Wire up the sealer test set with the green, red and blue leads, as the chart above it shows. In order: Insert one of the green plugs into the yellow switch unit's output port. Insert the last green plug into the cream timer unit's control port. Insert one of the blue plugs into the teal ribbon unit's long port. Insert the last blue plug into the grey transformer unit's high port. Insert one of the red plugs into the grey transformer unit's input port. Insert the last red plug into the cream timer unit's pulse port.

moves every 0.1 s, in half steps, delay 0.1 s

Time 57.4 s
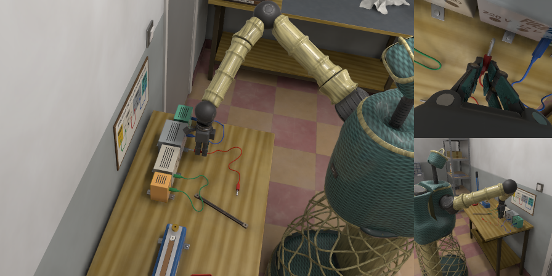C546 R528864583500600500518500598013e587744669

hold
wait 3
R496498498
R490498495
R482498495
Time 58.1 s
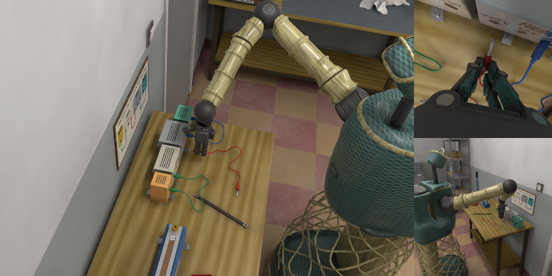C546 R528864584500600500518500598013e587744668

R476496494
R476496496
R478498500
R480500502
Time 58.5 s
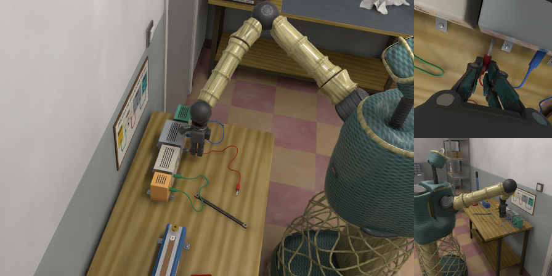C546 R523863583500600500518500598013e584744666

R480500502
R478500504
R476500504
R476500504
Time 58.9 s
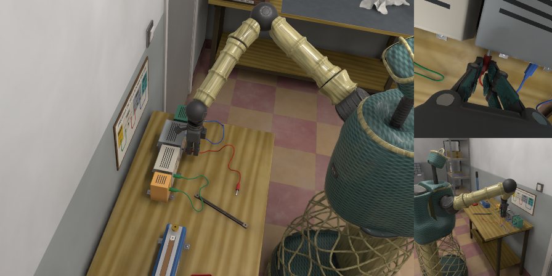C546 R518863583500600500518500598013e583745664

R474500504
R476500504
R480500504
R480500504
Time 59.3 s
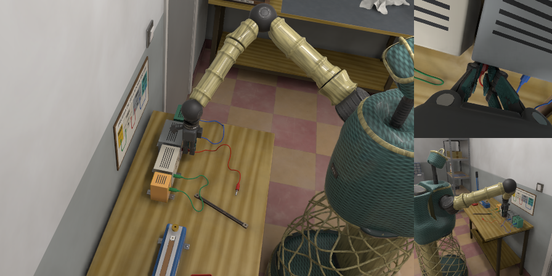C546 R515863584501600500518500598013e582745663

hold
R480500504
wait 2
R488500503
R496500502
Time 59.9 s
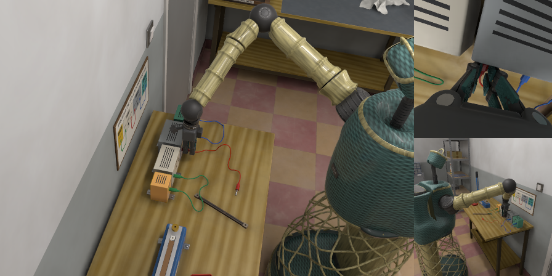C546 R515863584501600500518500598013e582745663

R500498500
R504498500
hold
hold
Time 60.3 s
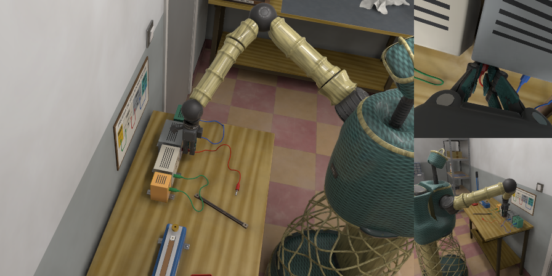C546 R515863584500600500518500598013e582744663

R502498500500500500519
hold
hold
R500496498
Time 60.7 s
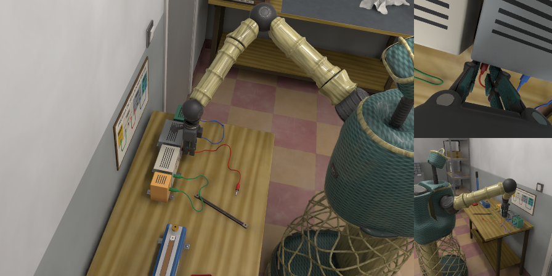C546 R515863584500600500518500598031e582744663

R502488498
R508476497e509492507
R514454495500498500500e519484514
R523438490500488500504e525476514
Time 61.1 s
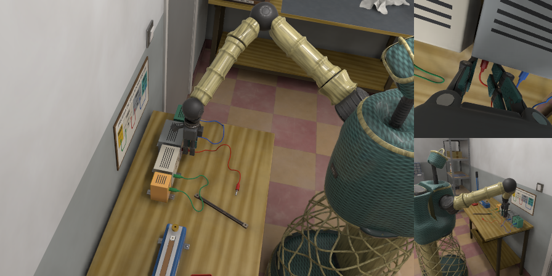C546 R516861584500600500518500598032e583743664

R551446470500460500500e523478512
R580470448502432500504e513486507
R595488435500420500500e502492496
R600498432500418498504e495494492
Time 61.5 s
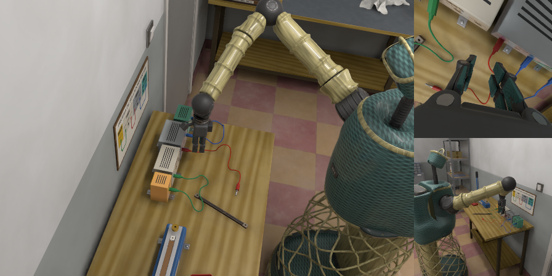C546 R527850578499600500490500599039e588739666

R602500432500416498500e489496485
R602502432500414498504e486494479
R602506432500416498500e478496470
R598512434498418498503e473498464
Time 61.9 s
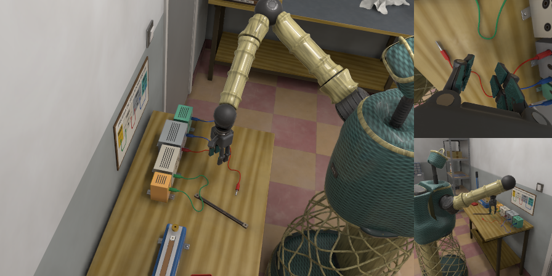C546 R545850566499600501440499580046e586737663

R587526441498426498500e465506457
R576542450498436498500e461512457
R547542470500462498500e467516465
R517532487500486498500
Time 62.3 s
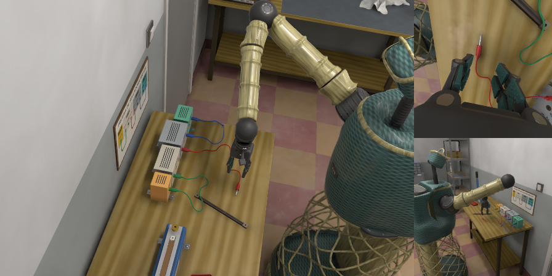C546 R567855551499600500404499528050e579738654

R504516498
R500504500
hold
hold
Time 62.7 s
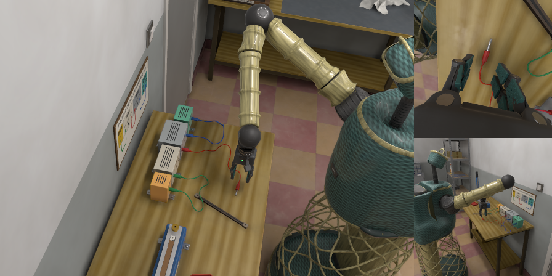C546 R569860550500600501402500522050e576739652

hold
hold
hold
R500514500500500500493
R498530502498502500481
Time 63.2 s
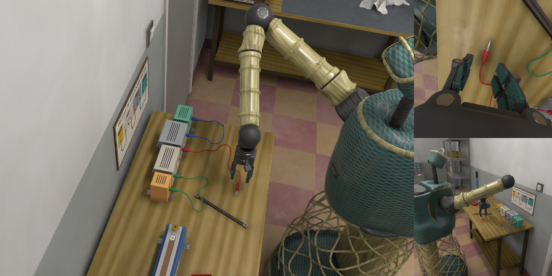C546 R569860550500600500402500522050e576739652

R498548502
R498558502e477532488
R500550500e479532488
R500536500e487522493
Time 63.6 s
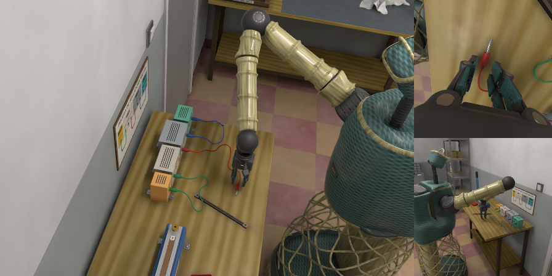C546 R569867550500600500403500523031e573744650

R502520502e493512493
R502510500e496506498
Re498504498
hold
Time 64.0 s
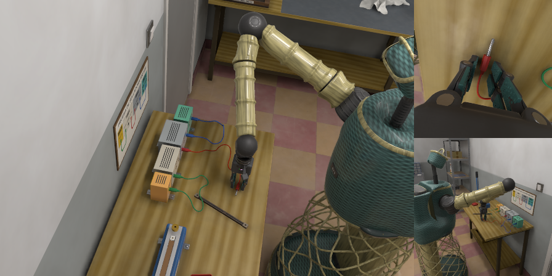C546 R569874550500600499403500523031e571747649

hold
R500504500500500500490
R500504500500500500490
R500504500502500500490
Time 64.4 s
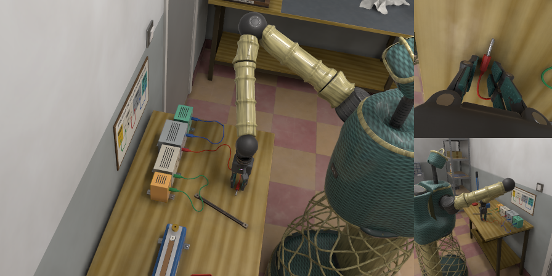C546 R569874550499600499403500523026e571747649

R500504500500500500490
R500504500500500500490
R500504500500500500486
hold
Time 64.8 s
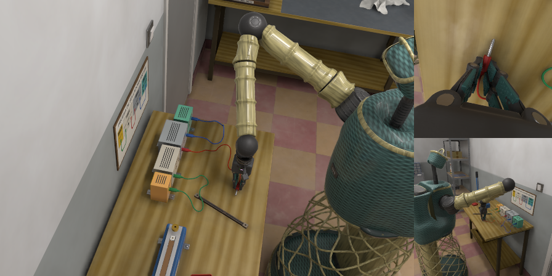C546 R569874550499600499403500523013e571747649

hold
R500502500
R500492500
R498478502502502500500
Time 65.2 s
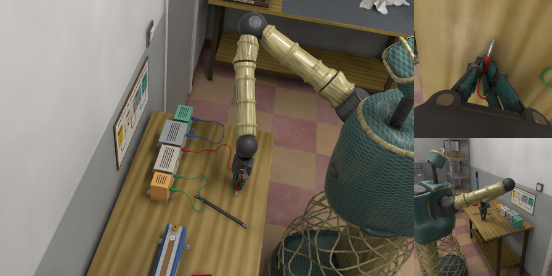C546 R569874550500600499403500523013e571747649

R488454505500516500500e521478518
R475434510500532500500e533472535
R456428519500554500500e539468537
R442430525500574500500e539470533
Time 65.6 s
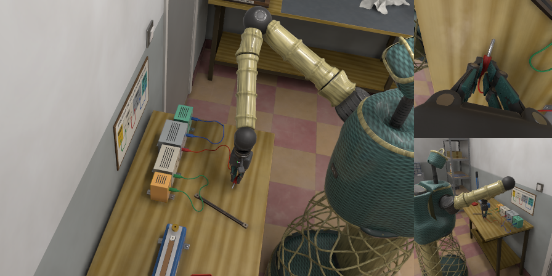C546 R566865551499600499406500535013e575743653

R432436529502584500500e534474529
R427448530502586500500e528476522
R425484532500584500500e513490509
R421520536500584500500e496506498
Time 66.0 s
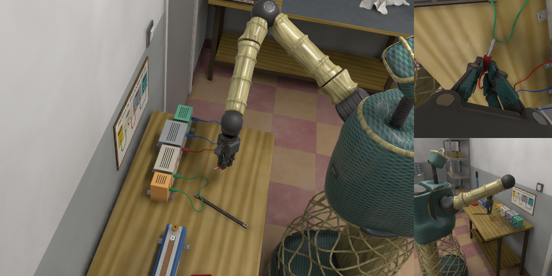C546 R550851558500600499448500586013e583737659

R421544536502584500500e485516493
R425550532502580502500e481520488
R432544527502560502500
R440532521500536502500
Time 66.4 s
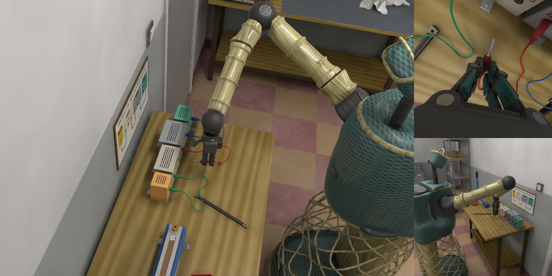C546 R533860566501600500507500600013e581740658

R457520513500518502500
R475510506
hold
hold
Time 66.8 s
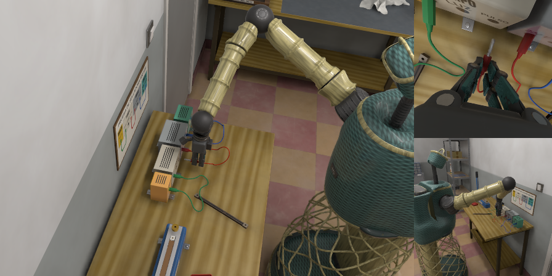C546 R525864569500600500519500598013e578742656

hold
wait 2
R496498498
R490498495
R483498493
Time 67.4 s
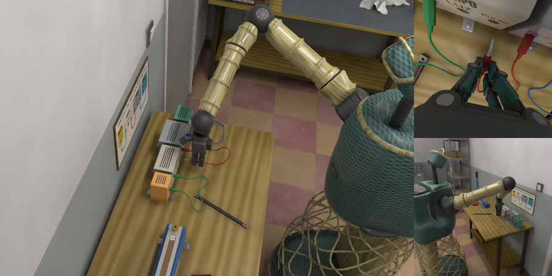C546 R525864568500600500518500598013e578742656

R477498492
R476498494
R478498500
R480498502
